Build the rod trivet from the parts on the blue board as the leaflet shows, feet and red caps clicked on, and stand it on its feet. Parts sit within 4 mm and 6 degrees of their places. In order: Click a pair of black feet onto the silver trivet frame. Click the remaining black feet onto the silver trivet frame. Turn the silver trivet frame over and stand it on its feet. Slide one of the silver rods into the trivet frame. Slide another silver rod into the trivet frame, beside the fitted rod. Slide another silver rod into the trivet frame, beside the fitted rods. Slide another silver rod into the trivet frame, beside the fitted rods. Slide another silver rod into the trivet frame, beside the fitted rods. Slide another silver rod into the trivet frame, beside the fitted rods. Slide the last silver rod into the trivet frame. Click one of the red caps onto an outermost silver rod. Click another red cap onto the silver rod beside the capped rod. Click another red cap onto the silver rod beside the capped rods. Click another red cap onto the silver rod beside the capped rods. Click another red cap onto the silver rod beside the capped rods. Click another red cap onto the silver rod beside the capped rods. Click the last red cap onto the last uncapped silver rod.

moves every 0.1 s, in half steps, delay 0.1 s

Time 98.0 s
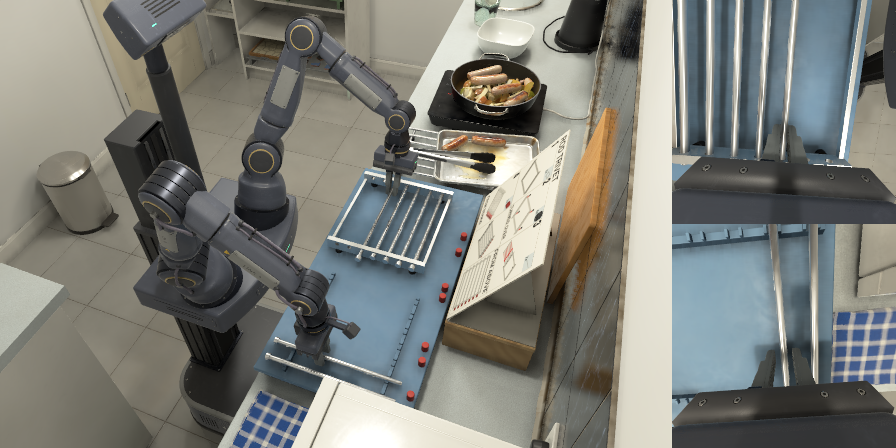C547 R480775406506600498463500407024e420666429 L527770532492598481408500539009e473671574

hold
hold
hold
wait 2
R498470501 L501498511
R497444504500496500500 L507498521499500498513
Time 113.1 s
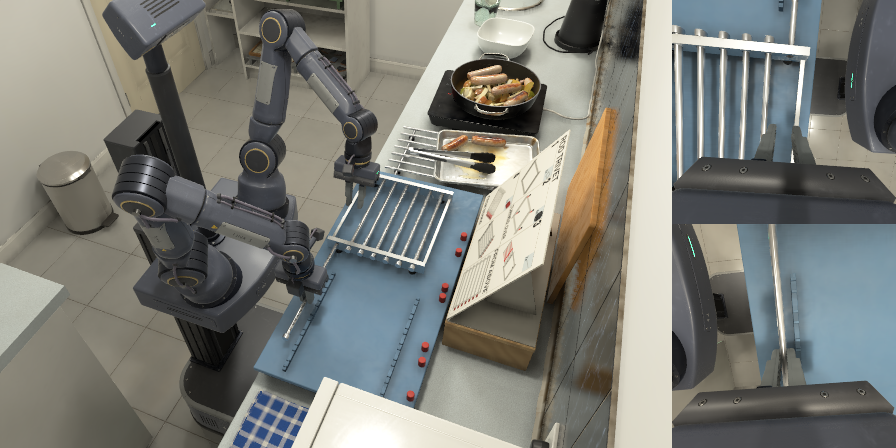C547 R471770443505599510592500461009e407664430 L501763513492598481408500539022e459666573

R502498512
hold
hold
hold
R509498525
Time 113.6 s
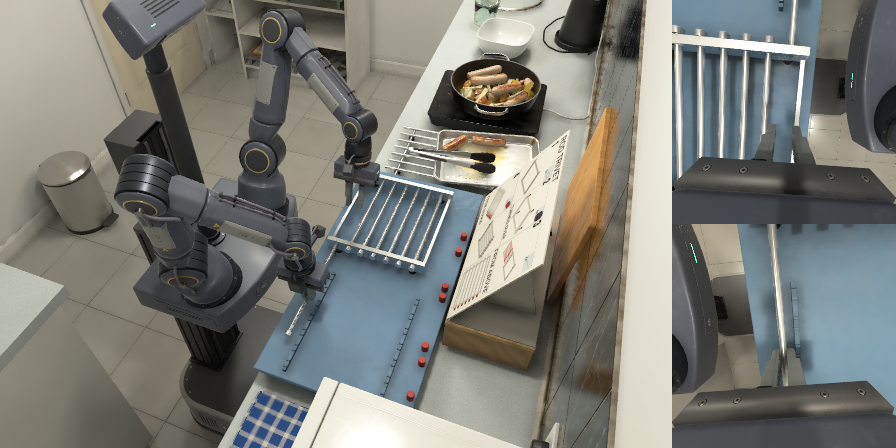C547 R472770445505599510592500461009e408664430 L501763513492598481408500539022e459666573

R519498551
R527498570
R530498577
R532498580e550500537
R532500580 L498500501
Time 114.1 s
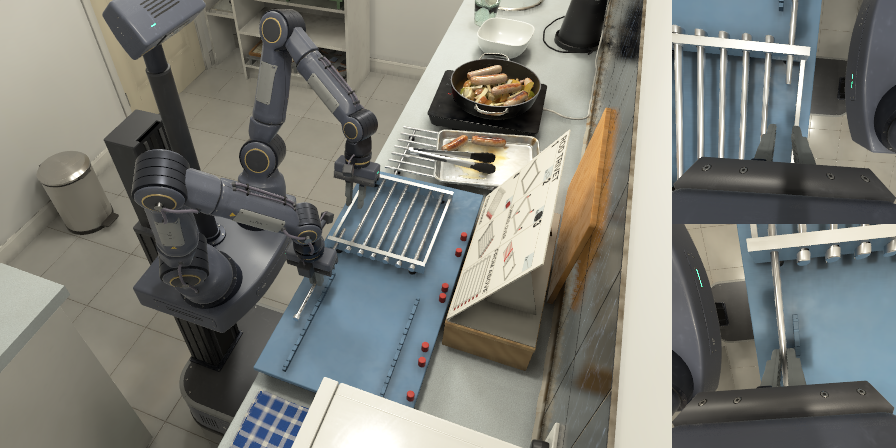C547 R478770460504599510592500461009e418664436 L501763513492598481408500539022e459666573

R531500581 L498514501
R530498577 L498528501
R525498562 L498534501
R517498543 L497532499
R506498524 L497520499
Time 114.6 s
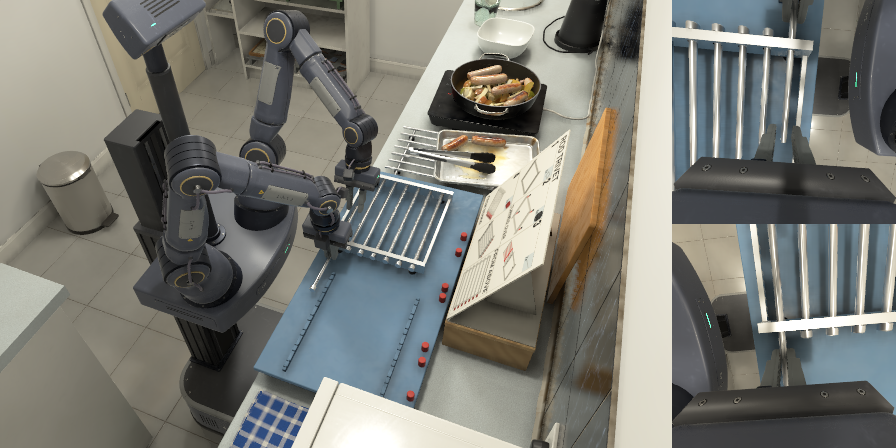C547 R486770479504599510592500461009e428665445 L501769513492598481408500539022e463667572

R500498509
hold
L497498499500500500478
L497498499
hold
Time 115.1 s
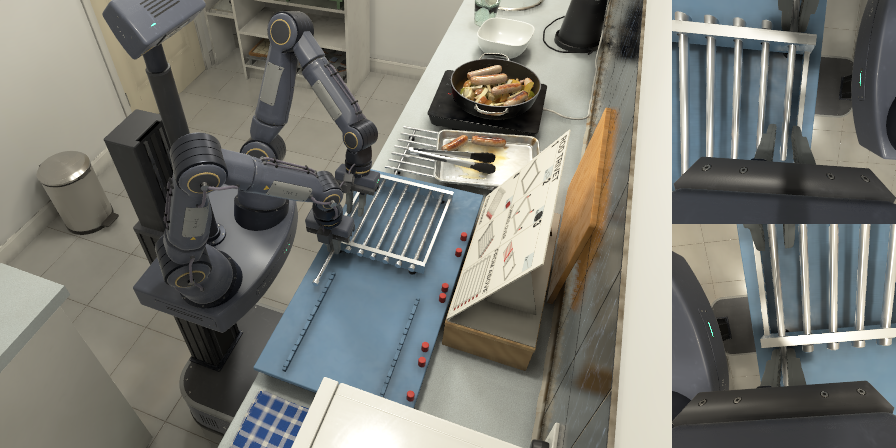C547 R487770481505599510592500461009e428665445 L501770513492598481408500539022e464667572

hold
hold
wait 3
R497498499500500500515
hold
hold
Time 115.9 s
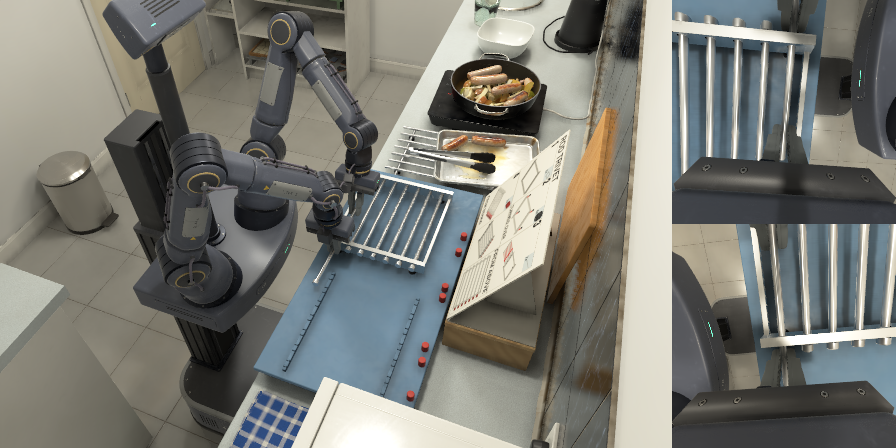C547 R487770480505599510592500461009e428665445 L501770513492598481408500539009e464667572

hold
hold
hold
R496488497 L504498516
R496468493 L517498543
R489450481 L527498570
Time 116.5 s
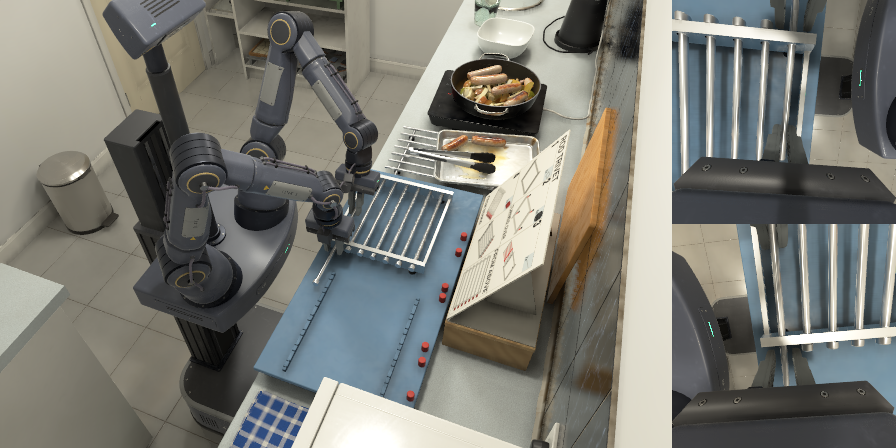C547 R487769480504599510592500461024e426664444 L502770515492598481408500539009e462667573

R481446460 L533500585
R478456451 L532500583
R481472456 L526500568
R487486473 L517498543
L506498519
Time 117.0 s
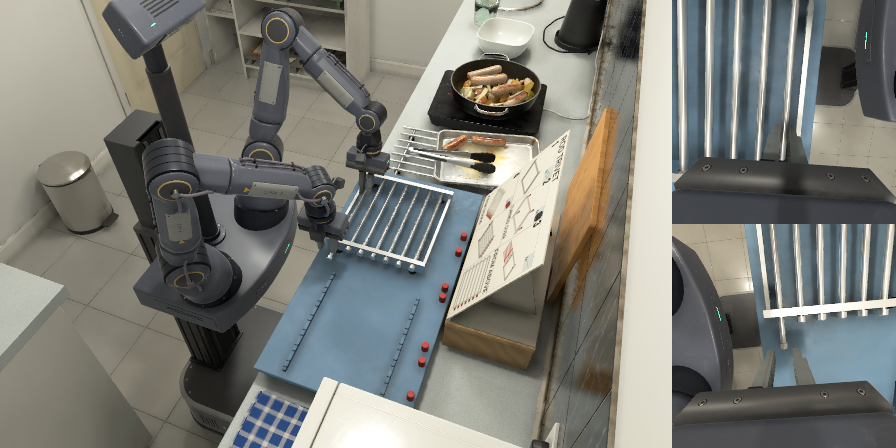C547 R483758471505599510592500461024e416663438 L510771535492598480408500539009e459667576

R496498497
hold
hold
L500498504
L500498509
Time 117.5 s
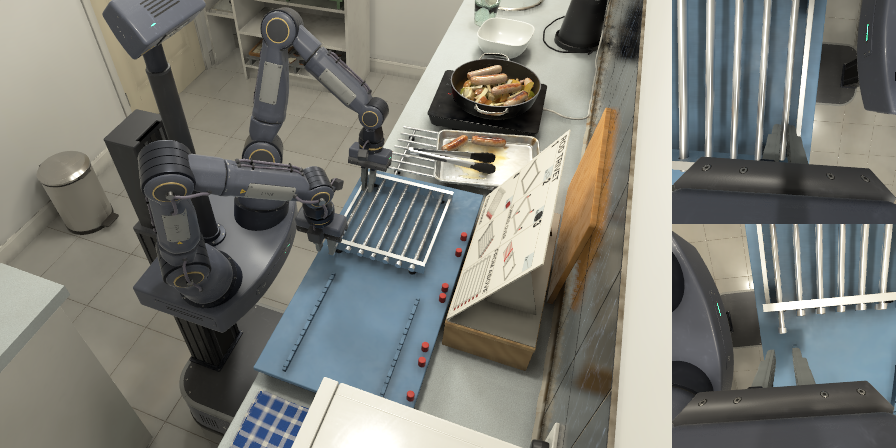C547 R482758470505599510592500461024e416663438 L510770536492598481408500539009e459667576

L502498512
L503498510
L503498510
L503500510
hold
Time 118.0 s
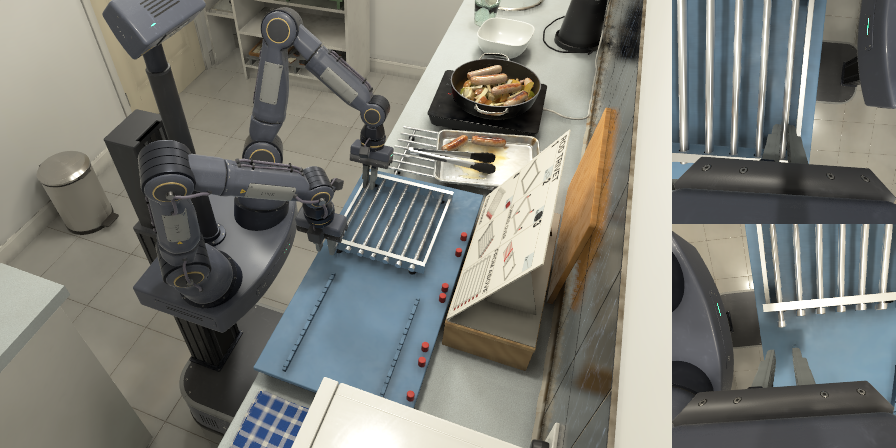C547 R482758470505599510592500461024e416663438 L511770539492598481408500539009e459667576

hold
hold
R521504493498500501476 L502498512
R547510486496500502500 L506498524502500499513
R571518480496500502500 L506500519
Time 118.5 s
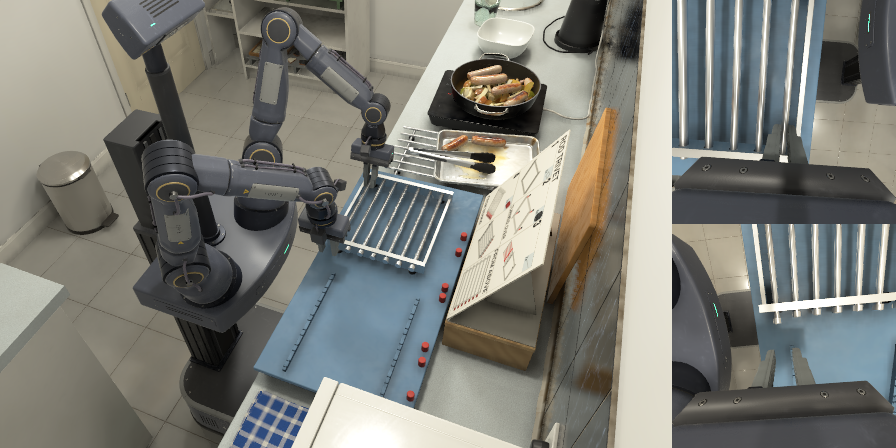C547 R487759469504600509592500461014e420664439 L512770542492598481408500539009e459667576

R585522476494500501500
R590524474494500501500
R590524474494500501500
R595524473496500500500e584540520 L496498500500500500500
R595524473494500501500 L497492499
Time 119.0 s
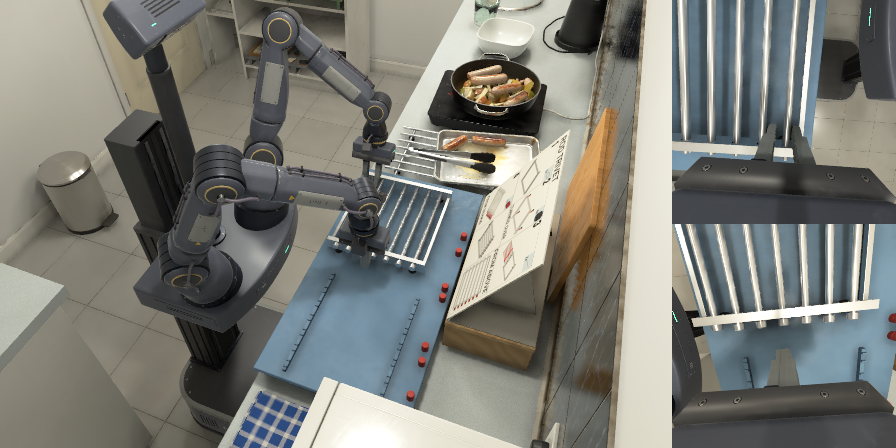C547 R511765462501600504592500461000e442672444 L513771543492598481408500539022e459667576

R591522475494500501500 L499468498500498500500
R582520476496500500500 L502444495499496498505
R565516481497500499500 L516450480496484497500
R541510487497500499500 L532470467494470497500
R519504494 L542484459492464498500
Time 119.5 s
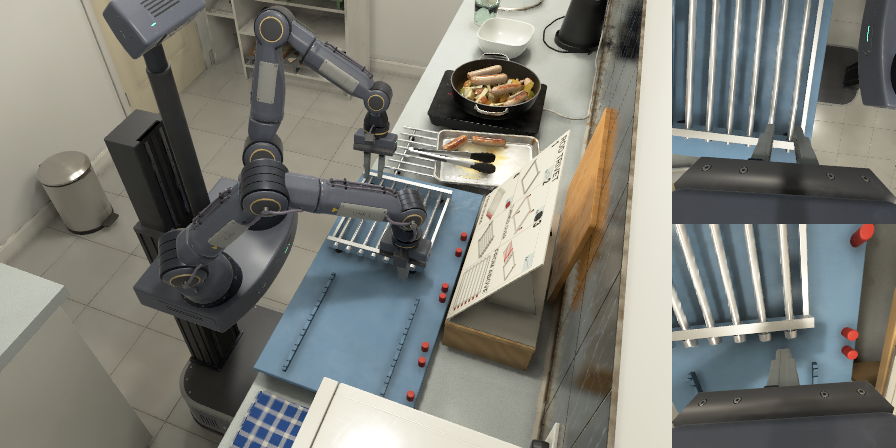C547 R531770457500600500592500461000e458684446 L517761539496597478404502528027e455666576

R505500497 L543490458491462496500
L543492458493462495500
L543492458493462495500
L543492458491462496500
L542492461491462496500
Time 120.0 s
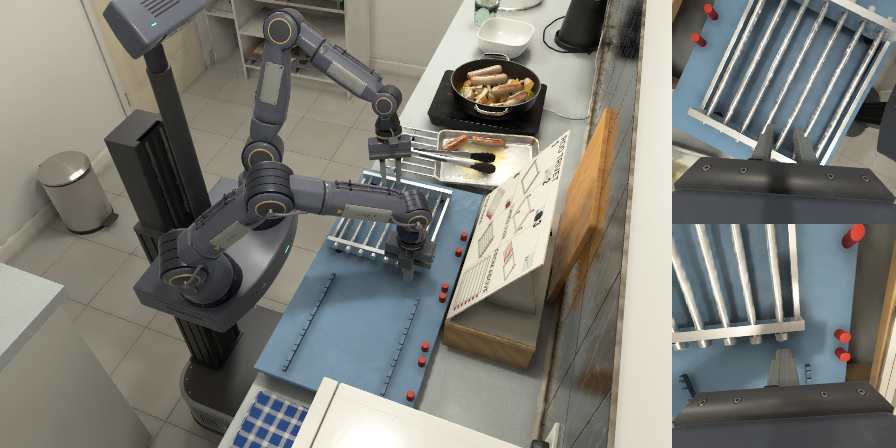C547 R532771456500600500592500461000e459684447 L529759528508595471400506493027e461667575

L542494461493462495500
L542496461493462495500e528510496
L544498460492462493500
L542500461490462494500
L542500461491462496500
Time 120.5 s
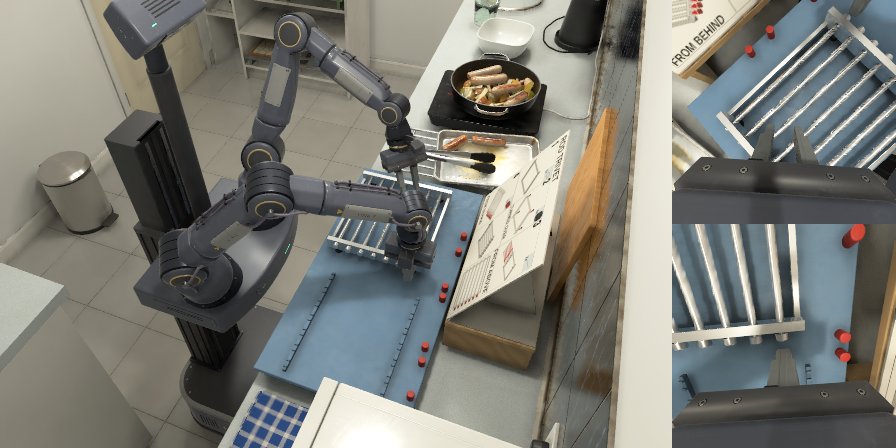C547 R532771456500600500592500461000e459684447 L541759518523592469409509459027e468669573

L542502461491462496500
L542504461493462495500
L543506463493462495500
L542508464493462495500
L543510463491462496500
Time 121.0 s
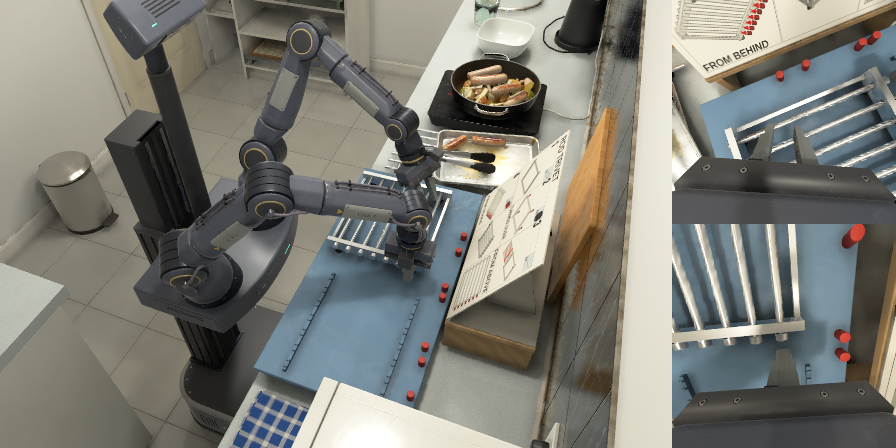C547 R532771456500600500592500461000e459684447 L553761508536589473429508430027e477671565

L542512464491464496500
L542512464493462495500
L542512464492462493500
L543512463492462493500
L543514465493462495500
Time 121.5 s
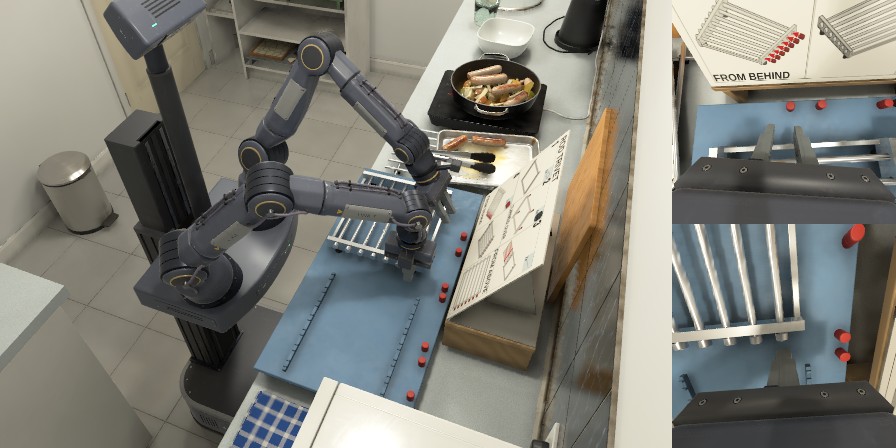C547 R532771456500600500592500461000e459684447 L565765498548586481457504410027e484673550

L538514466493464495500
L529510473494470497500
L520504482495480496500
L510500492
hold
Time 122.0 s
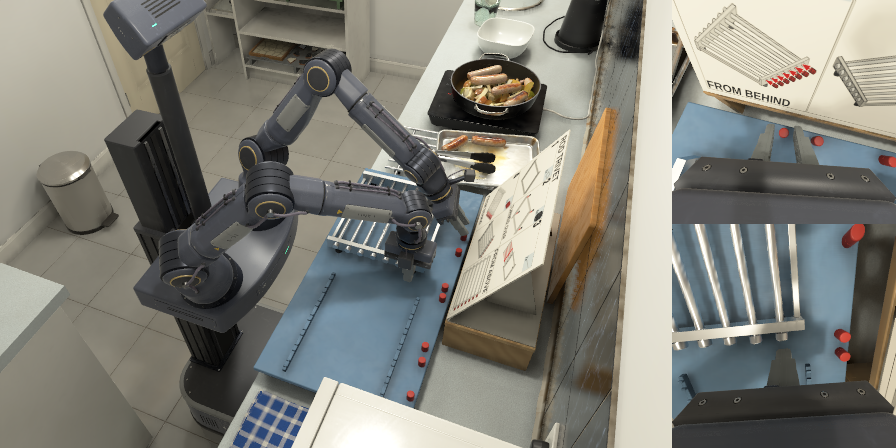C547 R532771456500600500592500461000e459684447 L573767492554584488478500402027e486676537

L498498501500500500500
hold
L497500499
L497514499
L498530501
L498536501
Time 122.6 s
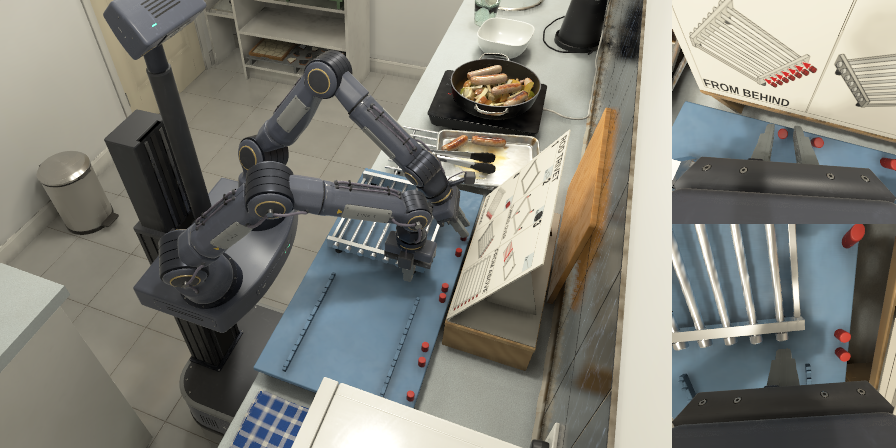C547 R532771456500600500592500461000e459684447 L573770492553584488478500402027e487677535

L496532502
L496516500
hold
hold
L497498499500498500473
hold
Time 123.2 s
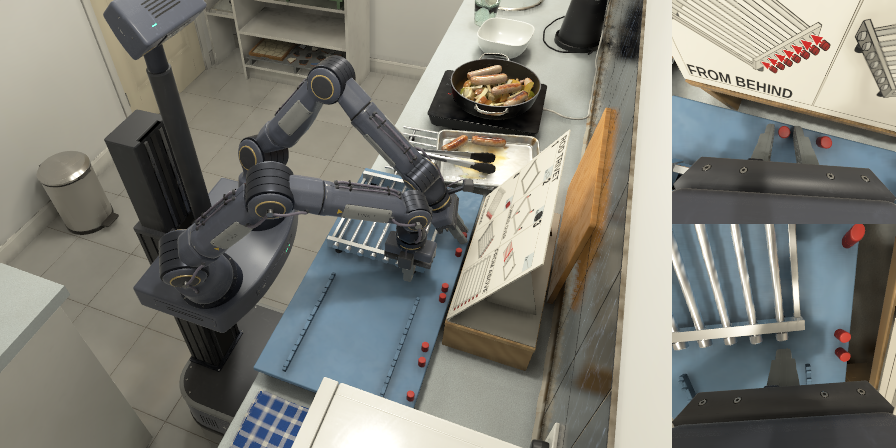C547 R532771456500600500592500461000e459684447 L572775492553584488478500402027e488678533

hold
hold
hold
hold
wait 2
L498468501
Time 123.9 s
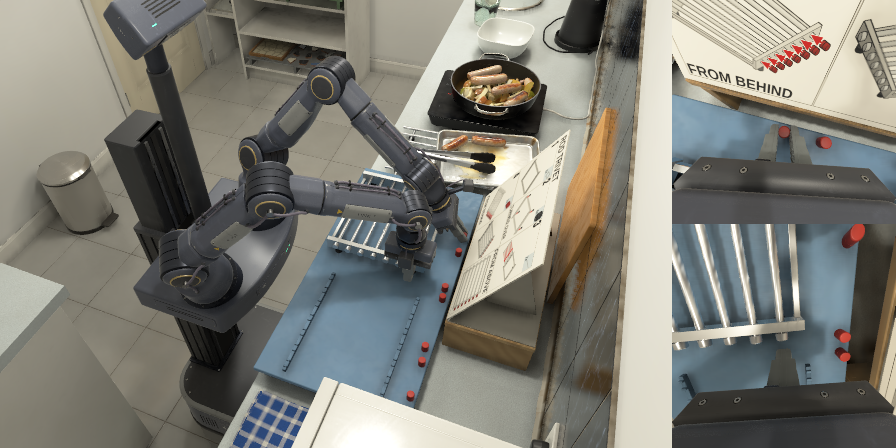C547 R532771456500600500592500461000e459684447 L572775492553584489479500402015e488678533

L499442503499500503500
L496438514494494510500
L493454524490486519500
L494470531487482526500
L493482533484480529500
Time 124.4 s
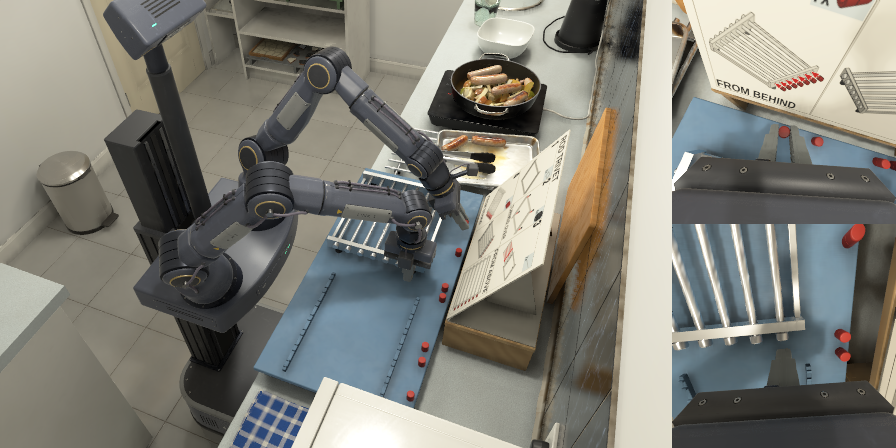C547 R532771456500600500592500461000e459684447 L572763496546588487486494401015e487676543

L490492533484480529500
L490490533486478528500
L490490533486478528500
L492490532484480529500
L493490533484480529500
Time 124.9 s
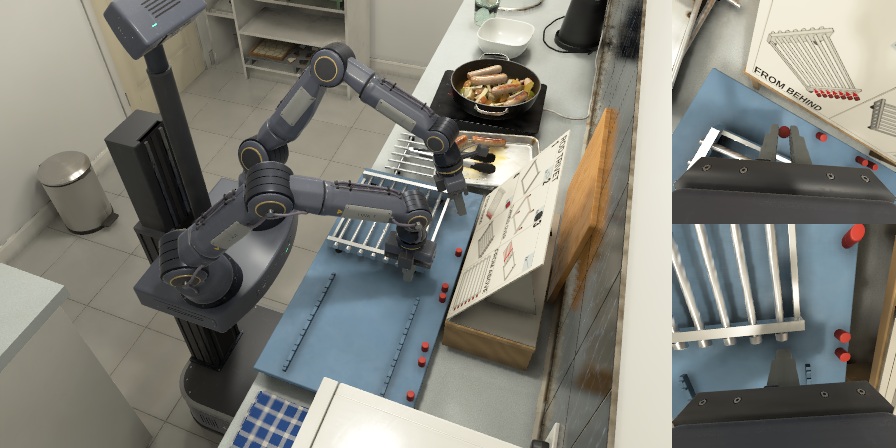C547 R532771456500600500592500461000e459684447 L570761504525595481508479403015e491678551

L492490532486480528500
L490492533486478528500
L491494530486480528500
L492494532484480529500
L492494532484480529500
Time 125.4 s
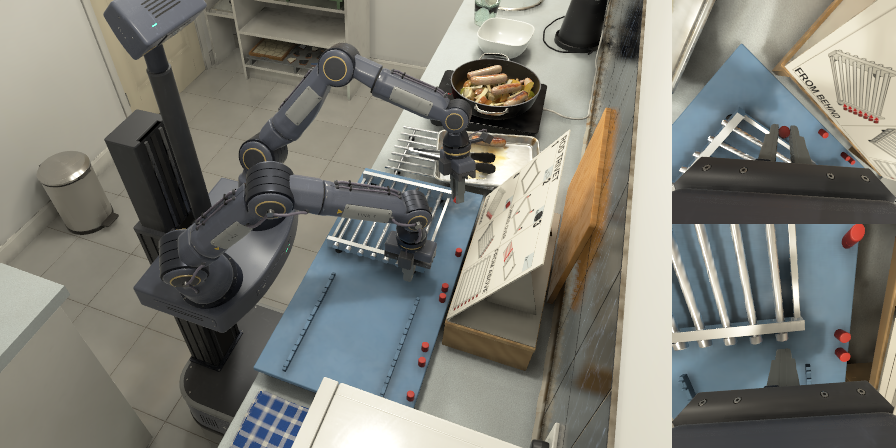C547 R532771456500600500592500461000e459684447 L569759513504596471533471410015e495682556

L492496532486480528500
L493498529486480528500
L494498531486478528500
L494500531486480528500
L492500532486480528500
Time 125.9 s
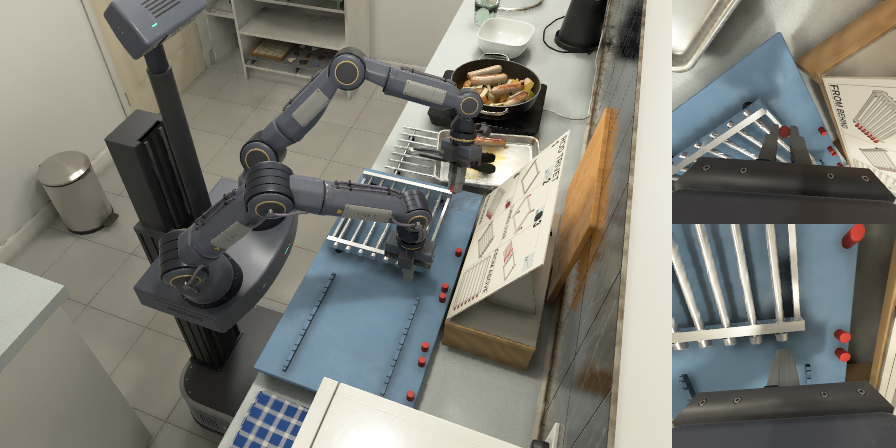C547 R532771456500600500592500461000e459684447 L568758521487590458556471422015e501689561

L491502530484478529500
L493500529484478529500
L496502530486480528500
L496504530486480528500
L493504529484480529500
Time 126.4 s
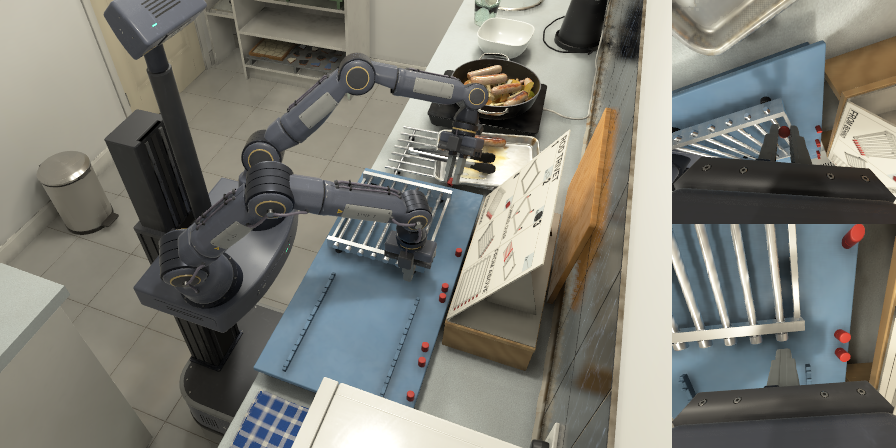C547 R532771457500600500592500461000e459684447 L567759530474577442576480439015e506697567

L495502528485480526500
L496502530486478528500
L495504528486480528500
R498498501 L495506528485480526500
R500498509500498500500 L494520515488484520500
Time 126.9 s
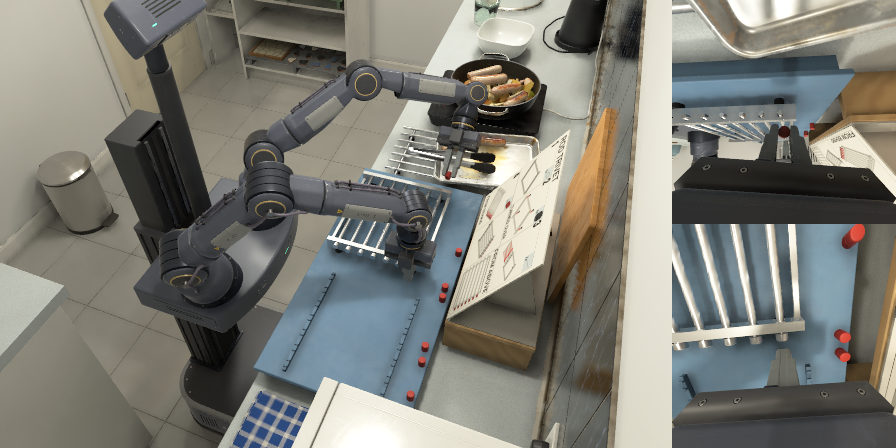C547 R532771457500600500592500461000e459684447 L566761537468561427590494456015e509706574

R505498518 L491534500493490513500
R506500519500498500500 L491542487497496506500
R504500516 L491536484
R500498509 L494520489
L495506496
